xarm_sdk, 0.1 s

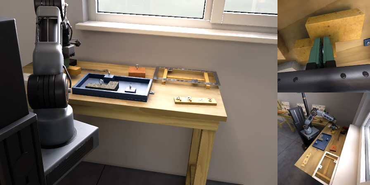R 474 301 67, 0 0 -100, 8 -100 0, 4. Base. Camera -496 -576 497, 83 39 -41, 44 -90 4
arm.set_servo_cartesian([473.6, 300.6, 67.4, 179.7, 0.2, 4.7])
arm.set_gripper_position(36)
base.move(0.0, 0.0, 0.0)

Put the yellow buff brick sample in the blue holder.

arm.set_servo_cartesian([473.7, 286.4, 114.7, 179.8, 0.0, 1.3])
arm.set_gripper_position(0)
